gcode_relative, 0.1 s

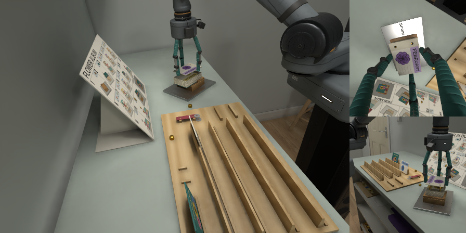R 442 -329 99, 0 0 -100, -92 40 0, 87. Camera 606 514 461, -9 -81 -58, -98 17 -9

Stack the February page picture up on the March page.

G91 G1 X1.2 Y0.7 Z-2.0 A0.0 B0.0 C0.5 S76.4
